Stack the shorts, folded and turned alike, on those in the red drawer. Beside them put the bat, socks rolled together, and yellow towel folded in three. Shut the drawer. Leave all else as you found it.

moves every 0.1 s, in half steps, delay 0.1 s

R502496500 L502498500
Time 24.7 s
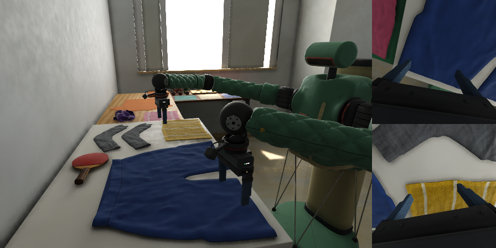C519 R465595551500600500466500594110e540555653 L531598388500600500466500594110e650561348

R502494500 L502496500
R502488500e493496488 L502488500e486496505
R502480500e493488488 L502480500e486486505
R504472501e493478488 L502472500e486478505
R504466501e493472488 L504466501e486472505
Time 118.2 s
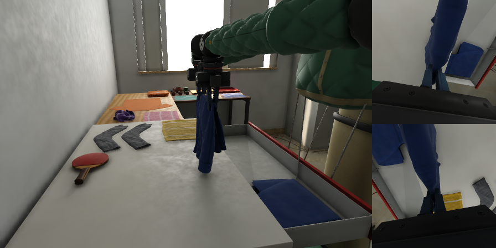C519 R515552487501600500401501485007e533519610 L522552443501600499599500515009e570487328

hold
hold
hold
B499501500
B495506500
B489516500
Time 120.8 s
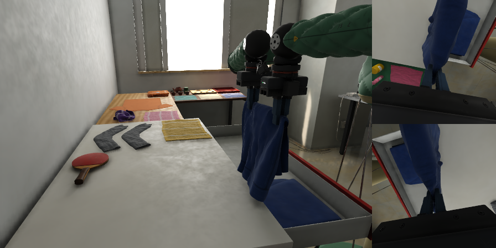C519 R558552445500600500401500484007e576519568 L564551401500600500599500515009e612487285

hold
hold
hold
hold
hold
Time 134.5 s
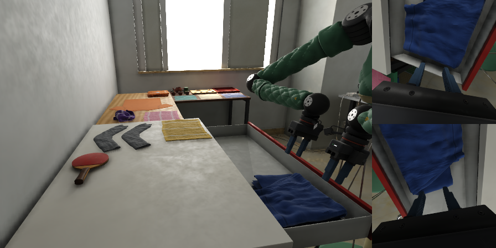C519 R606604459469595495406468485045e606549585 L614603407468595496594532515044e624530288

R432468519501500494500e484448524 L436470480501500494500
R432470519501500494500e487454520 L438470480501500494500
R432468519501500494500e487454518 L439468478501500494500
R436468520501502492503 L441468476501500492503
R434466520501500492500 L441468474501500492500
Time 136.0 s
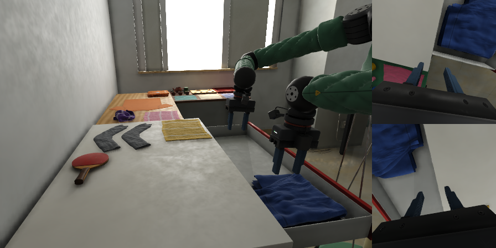C519 R550582477491600498402491485053e598519596 L565582385491600499598509515054e625499276

R433478526503500492503 L444480459502500490500
R442482521503500492500 L451484464501500492500e489486506
R453486517501500492500 L458486469501500494500
R465488515 L469488477501500496500
R476492510500500498500 L480492483501500496503
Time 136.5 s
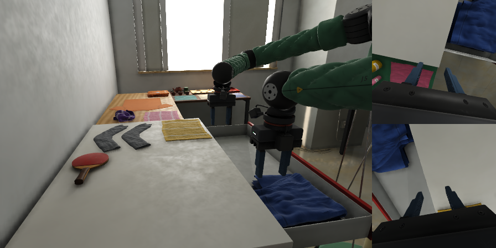C519 R534578482499600500401499485056e595515594 L551578376499600500599501515054e625494275

R489494506 L491494491
hold
hold
R502498498
hold
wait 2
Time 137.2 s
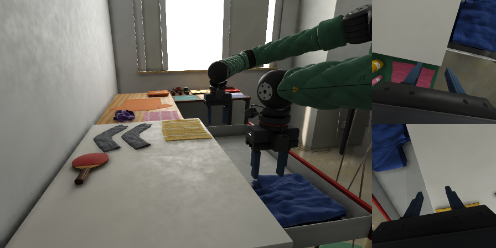C519 R532577483499600500401499485056e594515594 L549577374500600501599500515057e625494276

hold
hold
L504498499
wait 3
B500499500
B500494500
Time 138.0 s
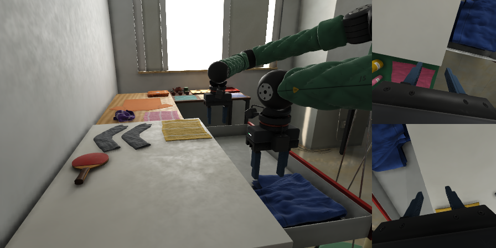C519 R532578483499600500401499485056e594515594 L549577374500600501599500515057e625494276

B501486500
B501478500
B502472500
B502466500
B503459499
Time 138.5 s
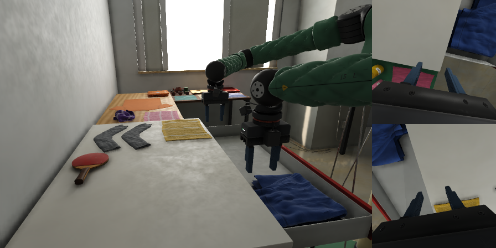C519 R530577493499600500401499485056e593515602 L547577384500600501599500515057e623494284

L502498500 B503453499
B503448500
B503445500
B503443499
B503440499
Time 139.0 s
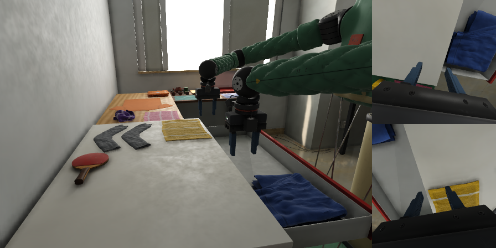C519 R524577519499600500401499485056e587515627 L541577410500600501599500515057e617494309

B504439499
B504441499
B504441499
B503443500
B503446499
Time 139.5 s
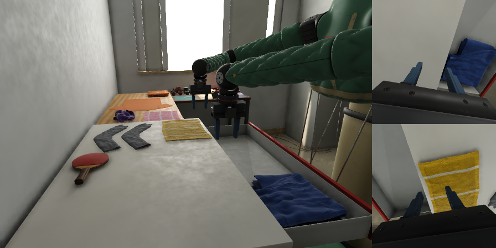C519 R517578552499600500401499485056e581515659 L534577442500600500599500515057e610494340

B503449499
B503454500
B502459500
B502465499
B502472499
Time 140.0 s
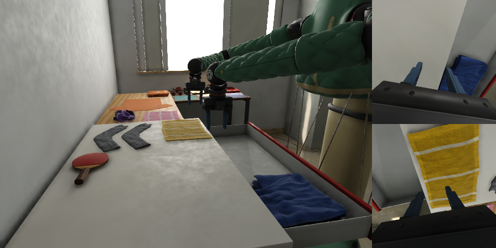C519 R512578576499600500401499485056e575515684 L529577467500600500599500515057e604494365

B502479500
B501485500
hold
B502495500
B508489500
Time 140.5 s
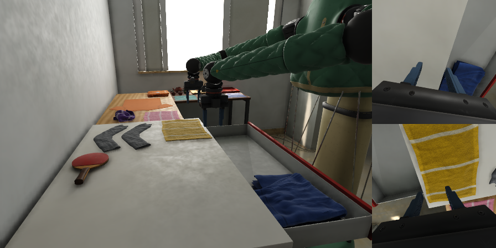C519 R510578585499600500401499485056e573515694 L527577475500600500599500515057e602494375

B514481500
B519473499
B524466499
B527462499
B528461498
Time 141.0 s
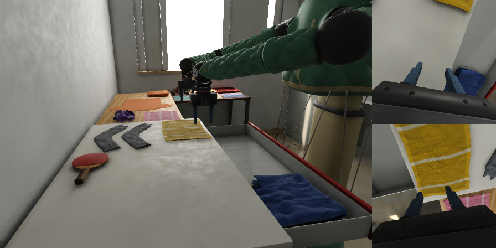C519 R499578597499600500401499486056e564515705 L515578487500600501599500514057e591494387

B527462498
B525464499
B520471499
B515478499
B509487499
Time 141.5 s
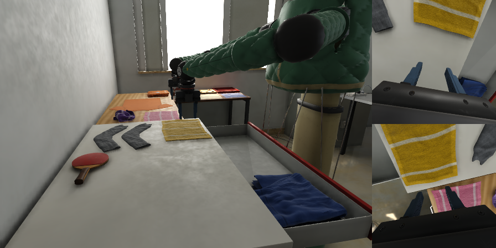C519 R484578614499600500401499486056e549514722 L500577504500600500599500514057e575494403

hold
hold
hold
hold
hold
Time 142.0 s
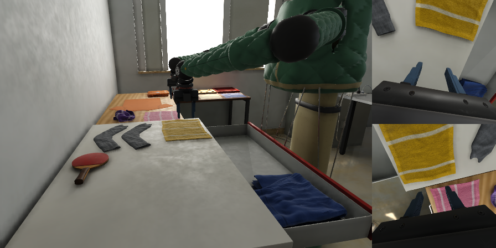C519 R483577615499600500401499486056e546514725 L499577505500600501599500514057e572494406

hold
hold
hold
hold
hold
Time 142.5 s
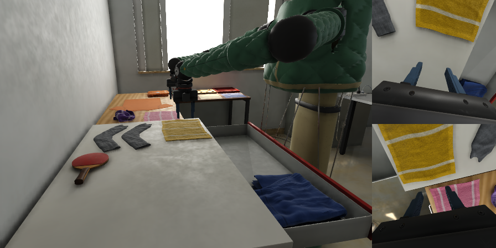C519 R482578616499600500401499486056e546515725 L498577506500600501599500514057e572494406

R498492498500504500500 L497494493
R494486497500510500500 L488490488500500502500
R490480497500516500500 L479484481
R486474498500522500500 L473480476500500502500
R482466495500528500500 L464476471499500504500
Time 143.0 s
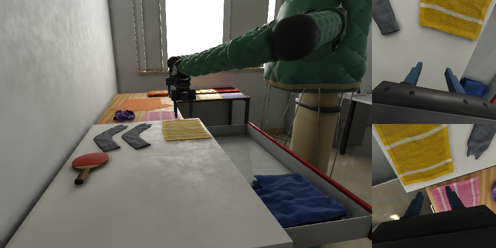C519 R480575615499600500400499495056e546514724 L495575503499600500599501514057e572493406

R479460495500532500500 L458472466499498504500
R477460493500532500500 L455470461499498504500
R475460492500534500497 L453472461499500506500e491486505
R475462494500534500500 L453474463499500506500
R475460494500536500500 L451472461499500506500
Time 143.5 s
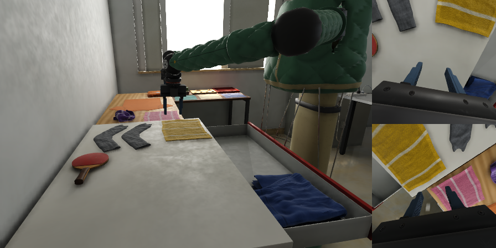C519 R474565614500600500403500525053e542513721 L482569494495600500599505514057e573490405

R475460494500534500500 L449470460
R473458494500534500500 L447470462497500506500
R473460494500534500500e474490472 L447472464
R471462494500536500500 L447474462499500506500
R471462494500534500500 L445474462499498506500
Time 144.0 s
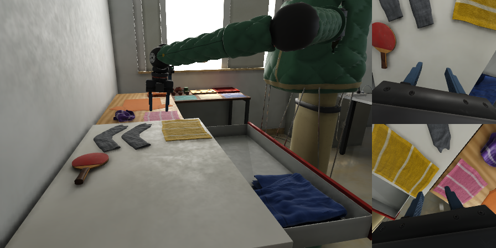C519 R466556612500600500416500554053e538511717 L468562483491600499599509514057e571487406

R471462492500534500497 L443476461499498506500e475498521
R469462493500534500500 L441474463499500506500e470492524
R469464493500534500500 L439474461499500506500
R469464493500534500500 L439476461499500506500
R467462493500534502500 L439478463499500506500
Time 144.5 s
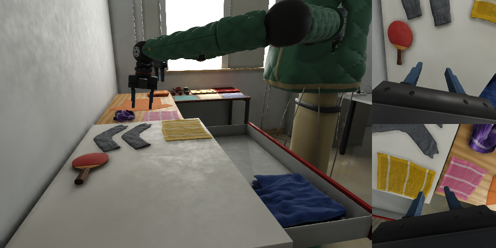C519 R457547610501600500437501578050e533508712 L452556473487599498598513515057e568484408

R467464491500534502500 L438478465497500506500
R469468491502534500500 L440480465497500506500
R469468493502534500500 L440480465499500506500e462502537
R467468493500534500500 L442480467499500506500e458500540
R469470491500536500500e473492462 L442480467499498508500e458502542
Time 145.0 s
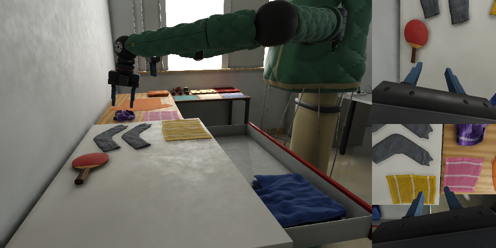C519 R447538608500600500465500594050e528506706 L434552463483598498597517515057e562484414

R471472492500534500500 L443482472e459508545
R469468493500534502500 L442480469499500506500e454508550
R469474491500534502500 L441484471497500506500e452510556
R469474493500534502500 L443484472497500506500e451508558
R469476491500534500500 L443484472499500506500e446510563
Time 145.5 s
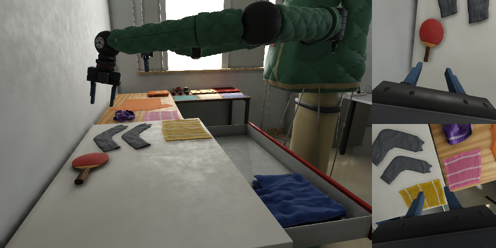C519 R438532606500600500496500600050e523502699 L418548455478598497596522515057e554483421

R469474491500534500500 L441482471499500506500
R471474492500534500500 L445486474499500506500
R475482492500530500500 L453490477
R477482495500524502500 L460490480497500504500
R484484496500518502500 L469490488497500504500
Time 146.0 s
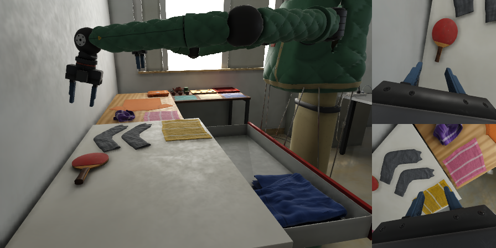C519 R430527604501600500526500597050e519500692 L403545448475597497596525515057e546483432

R490488499500512500500 L481492491499500504500
R496492499500506500500 L493494495
hold
hold
hold
hold
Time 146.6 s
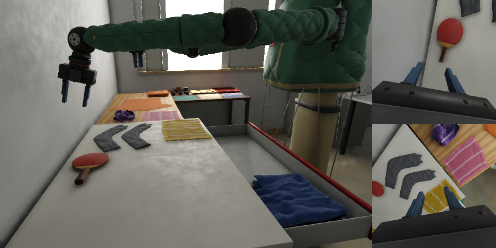C519 R428525603500600500533500594050e517500689 L399545446473596496595527514057e542483437

hold
hold
R502496502
hold
L504494501
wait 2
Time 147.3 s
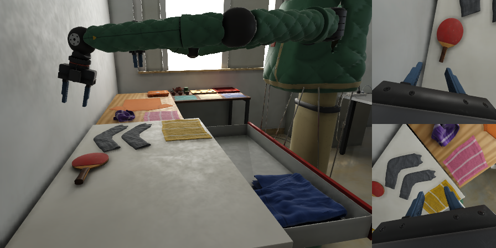C519 R427525604500600500533500594050e517500690 L399545446473596496595527514057e542483437

R504500501e491504480 L504498501e474512541
R504506501e491512480 L504506501e474518541
R502516500e491522480 L504516501e474532541
R502526500e491534478 L504526503e474544541
R502536500e491542478 L502536500e476552541
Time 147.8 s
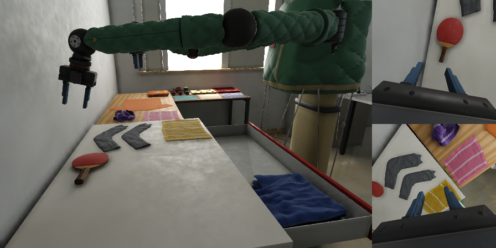C519 R427527604500600500533500594050e517501690 L399547446473596496595527514057e542485437

R502546498e493548481 L502544500e476558541
R502554500e493554481 L504552501e476566539
R504550501e493554481 L504548501e476564539
R504542501e493550481 L504540501e476558539
R504538501e491548480 L504538501e476558539
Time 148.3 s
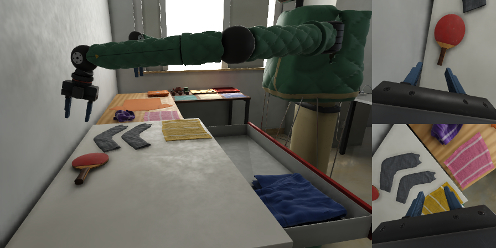C519 R427540604500600500533500594050e517513690 L399560446473596496595527514057e542497437

R502538500e491548480 L504538501e476560539
R502540500e491548478 L504540501e476558539
R502538498e491546480 L504538503e476554539
R502542500e493548481 L504542501e476558539
R502538500e493544481 L504536501e476556539
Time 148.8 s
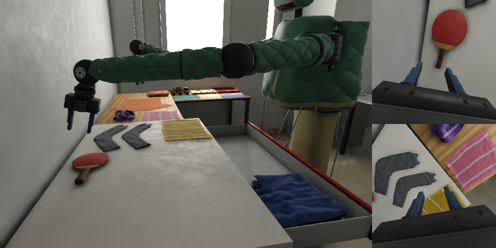C519 R427552604500600500533500594050e517525690 L399572446473596496595527514057e542508437

R502530500e493538481 L504528501e476548537
R504528501e490536482 L504526501e476546537
R504538501e492544483 L504538501e476554537
R502540500e491548480 L502540500e476558539
R502542498e491550480 L502540500e476560537
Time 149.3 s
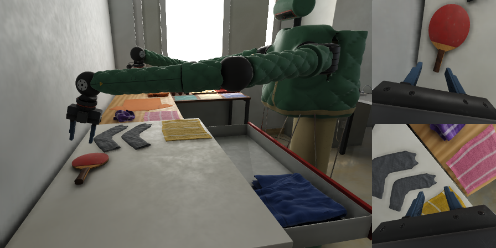C519 R428562604500600500533500594050e517535690 L399582446473596496595527514057e542519437

R502542500e493550481 L502540500e479560535
R502542500e492550483 L504542501e479558535
R502540500e492550483 L504540501e479558535
R504536501e492548483 L504536501e479556535
R504532501e492544483 L504530501e479554535
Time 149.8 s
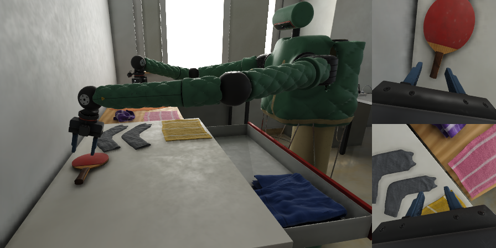C519 R427574604500600500533500594050e517548689 L399594446473596496595527514057e542531438

R502522500e491536480 L504522501e479544535
R502512500 L504512501e477534535
Le481520534
hold
hold
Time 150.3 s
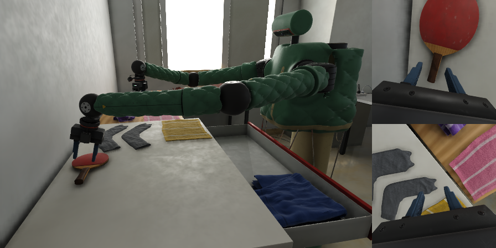C519 R427580604500600500533500594050e517554689 L399600446473596496595527514057e542538437

hold
L502498502
L502500502500500498500
L503508505501500494500
L503520505501500490493
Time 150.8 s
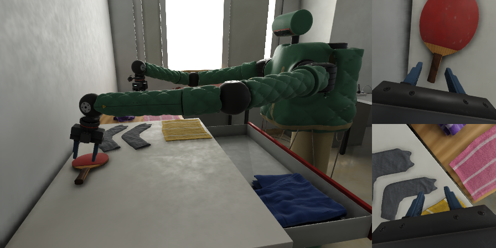C519 R427580604500600500533500594050e517554689 L399600446473596496595527514057e541538438

L503532507500500488500
L503540507500500488490
L503542505501500492500
L502538502
L502528498
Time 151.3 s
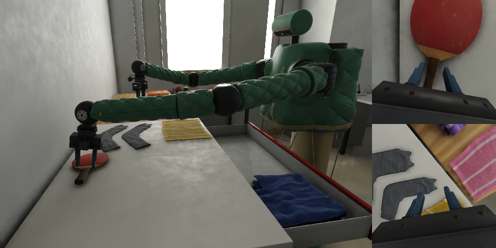C519 R427580604500600500533500594050e517554689 L399609448483598497597517514047e536542447

L504518501
L504506501
hold
L504496501
hold
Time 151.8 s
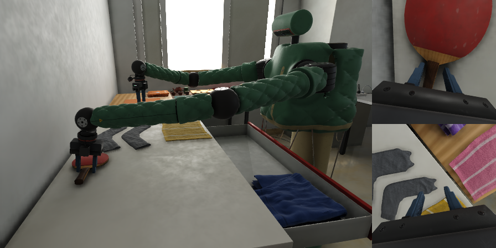C519 R427580604500600500533500594050e517554689 L398614448483598498597517515047e535545449

hold
R502496498
L504494501
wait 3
L506496501500500500460
L506496501500500500460
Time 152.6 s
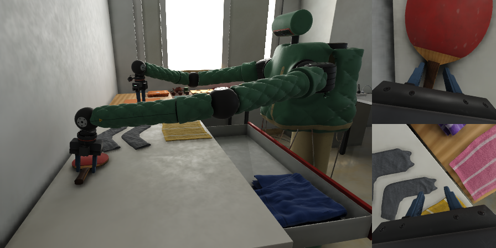C519 R427580604500600500533500594050e517554689 L398614448483598497597517515047e535545450

L504496501500500500460
L504496501500500500463
hold
hold
hold
hold
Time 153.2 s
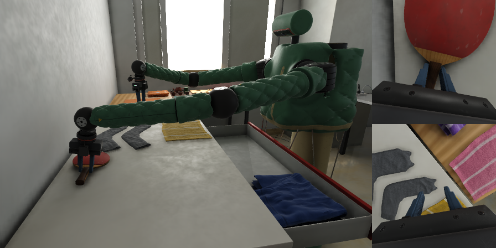C519 R427580604500600500533500594050e517554689 L398614448483599498597517515028e535545451

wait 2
L506490501
L508482501
L510470501
L514462502
L520452503e492488511
L525448506e496482501
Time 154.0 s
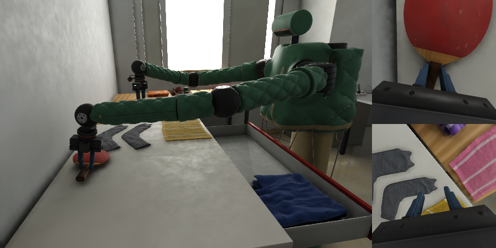C519 R427580604500600500533500594050e517554689 L399610448483599497597517515027e536543447

L533448507
L539458510
L543462510
L547466513
L551472513
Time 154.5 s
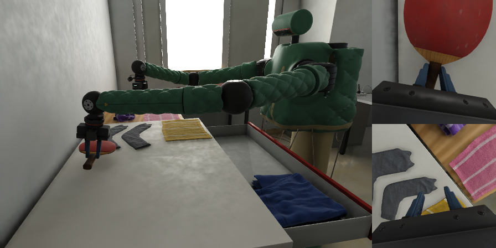C519 R427580604500600500533500594050e517554689 L407598450483598497597518514027e544536435

Re492504483 L552476516e517496478
L554480518e520496477
L550484517e515498482
Re494506483 L544488514e510506487
L539492512e505506493
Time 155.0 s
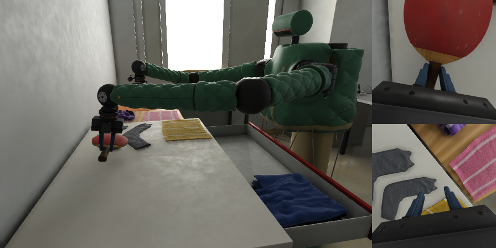C519 R428580604500600500533500594050e517555689 L420594454483598497597518515027e553533422

L531496511e502508498
L523498507e497512504
hold
L506494503
hold
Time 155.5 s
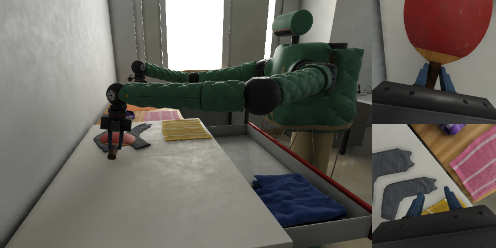C519 R427580604500600500533500594050e517555689 L427593456483598497597517515027e558532417

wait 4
L503496505
hold
hold
L502494500
hold
R502494500 L502490500
R502482500e494484485 L502480502e483494518
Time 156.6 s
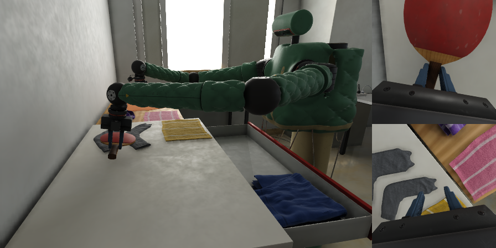C519 R427580604500600500533500594050e517555689 L427593456483599497597517515027e558532417

R502464502e494466485 L502464502e483478518
R504448503e494456485 L504448503e483464518
R504442501e492454483 L504440501e483460518
R504442501e492456483 L502440500e481460518
R502446502e492458483 L502446500e481464519
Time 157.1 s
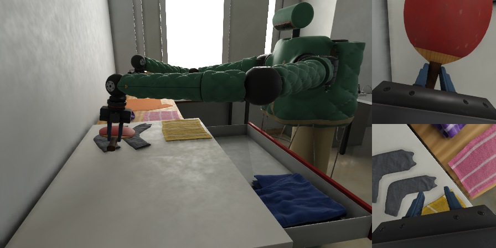C519 R428570604500600500533500594050e517545689 L427583456483598497597517515027e558523417

R500454502e492460483 L502452502e483468518
R502460500e492464483 L502458502e483472518
R502464500e492468483 L502460502e483472518
R504472501e494474483 L504470501e483478518
Re494488483 Le483492518
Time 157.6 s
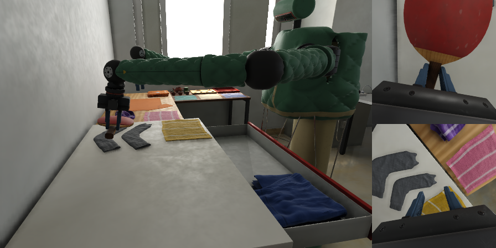C519 R427559604500600500533500594050e517534689 L427572456483599497597517515027e558512417

hold
hold
L500494502
hold
L506494503
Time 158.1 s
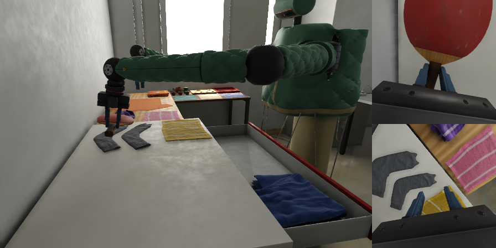C519 R427558604500600500533500594050e517532689 L427571456483599497597517515027e558510417

L516496504
L525500508
L535502511502500498500
L545506513
L558508516501500496500
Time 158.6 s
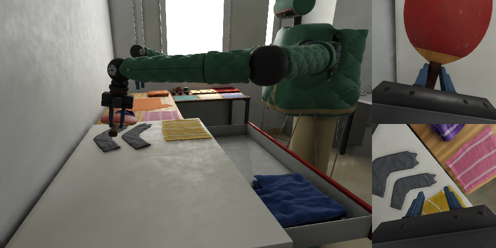C519 R428557604500600500533500594050e517532689 L431571457483599497597517515027e561511415

L568512520501500496500
L579514524501500496500e523508479
L587516525503500496500e528506476
L589514527503500496500
L591518527503500494500
